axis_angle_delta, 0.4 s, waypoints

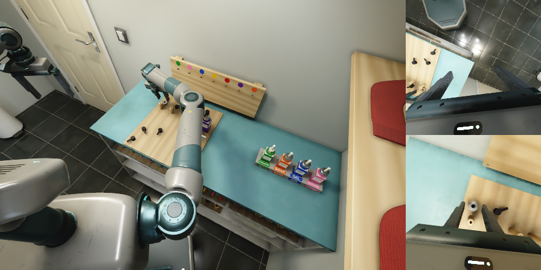R 842 -151 63, 26 -12 -96, -40 -92 1, 52. L 640 290 306, 0 0 -100, 0 100 0, 128. Base. Camera -26 -279 894, 56 -9 -82, -11 -99 4

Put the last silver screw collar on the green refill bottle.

right position: -0.2 -0.4 -3.6; rotation: 0.12 -0.80 0.58 0.7
left position: 0.0 0.0 0.0; rotation: 0.50 -0.86 0.05 0.1
base: 0.0 0.0 0.0
